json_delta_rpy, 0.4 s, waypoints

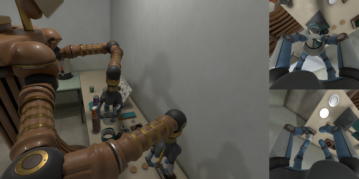R 549 -623 348, 0 0 -100, 16 99 0, 56, tips 0 -38 179, 37 0 179, 1 38 179, -38 0 179. L 388 -276 400, -9 -7 -99, 99 6 -9, 77, tips 0 46 179, 48 -1 179, 0 -50 179, -48 0 178. Base. Camera 237 -869 948, 40 77 -50, 91 -40 10

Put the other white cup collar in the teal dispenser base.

{"right": {"position": {"x": 0.0, "y": 0.5, "z": 0.1}, "rotation": {"roll": 0.3, "pitch": -0.3, "yaw": -0.8}, "thumb": {"thumb_x": 0.0, "thumb_y": -0.1, "thumb_z": 0.0}, "index": {"index_x": 0.1, "index_y": 0.0, "index_z": 0.0}, "middle": {"middle_x": 0.0, "middle_y": 0.1, "middle_z": 0.0}, "ring": {"ring_x": -0.1, "ring_y": 0.1, "ring_z": 0.0}}, "left": {"position": {"x": -9.4, "y": -84.0, "z": -52.4}, "rotation": {"roll": -1.0, "pitch": -0.6, "yaw": -0.2}, "grip": 0.32, "thumb": {"thumb_x": 0.0, "thumb_y": -8.5, "thumb_z": -2.4}, "index": {"index_x": -12.1, "index_y": 1.2, "index_z": -3.9}, "middle": {"middle_x": -0.2, "middle_y": 13.3, "middle_z": -4.0}, "ring": {"ring_x": 10.8, "ring_y": 0.2, "ring_z": -2.9}}, "base": {"forward": 0.0, "left": -0.4, "turn_left": 0.0}}
